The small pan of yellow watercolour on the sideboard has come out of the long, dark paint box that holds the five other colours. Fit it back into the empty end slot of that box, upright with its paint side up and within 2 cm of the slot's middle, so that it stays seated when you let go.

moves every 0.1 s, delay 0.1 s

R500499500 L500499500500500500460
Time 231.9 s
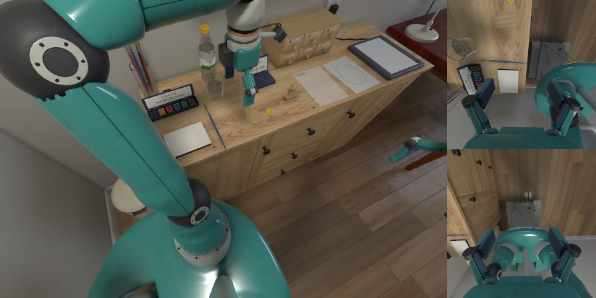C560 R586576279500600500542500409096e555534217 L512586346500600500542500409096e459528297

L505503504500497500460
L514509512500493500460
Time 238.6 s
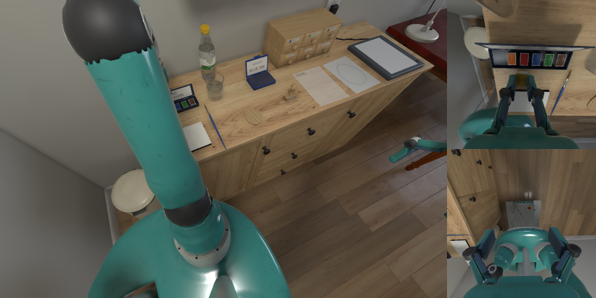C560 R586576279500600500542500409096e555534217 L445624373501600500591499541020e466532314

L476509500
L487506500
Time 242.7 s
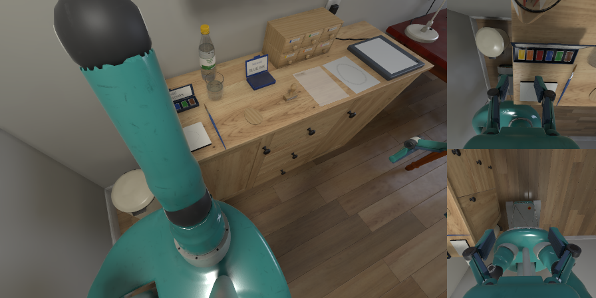C560 R586576279500600500542500409096e555534217 L438609369500600499591500541050e469529308

hold
hold
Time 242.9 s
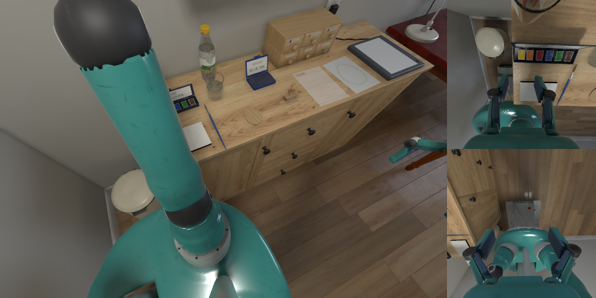C560 R586576279500600500542500409096e555534217 L438609369500600499591500541050e469529308

done
